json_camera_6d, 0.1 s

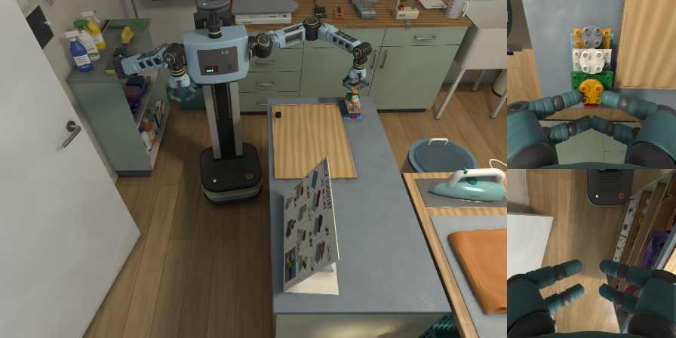R -305 -302 1475, 3 66 75, 99 -14 9, 19, tips 19 -18 109, 19 17 109, -19 17 109, -19 -17 109. L 527 -418 1770, 3 67 74, -100 3 2, 20, tips 19 18 109, 19 -18 108, -19 -6 107, -19 6 107. Base. Camera 2037, -3 -66 -75
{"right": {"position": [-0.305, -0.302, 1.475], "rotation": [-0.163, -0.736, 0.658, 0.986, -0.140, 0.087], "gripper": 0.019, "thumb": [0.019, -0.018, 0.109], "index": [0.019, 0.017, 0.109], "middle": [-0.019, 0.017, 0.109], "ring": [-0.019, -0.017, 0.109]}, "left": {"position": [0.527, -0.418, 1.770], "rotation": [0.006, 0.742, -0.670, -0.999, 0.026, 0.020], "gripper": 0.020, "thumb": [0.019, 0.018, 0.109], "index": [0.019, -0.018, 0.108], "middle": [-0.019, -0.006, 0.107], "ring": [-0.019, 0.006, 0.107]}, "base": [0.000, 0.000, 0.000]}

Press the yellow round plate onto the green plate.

{"right": {"position": [-0.305, -0.302, 1.475], "rotation": [-0.163, -0.736, 0.657, 0.986, -0.141, 0.086], "gripper": 0.019, "thumb": [0.019, -0.018, 0.109], "index": [0.019, 0.017, 0.109], "middle": [-0.019, 0.017, 0.109], "ring": [-0.019, -0.018, 0.109]}, "left": {"position": [0.526, -0.416, 1.773], "rotation": [0.007, 0.755, -0.655, -1.000, 0.024, 0.018], "gripper": 0.005, "thumb": [0.019, 0.014, 0.107], "index": [0.019, -0.012, 0.105], "middle": [-0.019, -0.002, 0.105], "ring": [-0.019, 0.002, 0.105]}, "base": [0.000, 0.000, 0.000]}
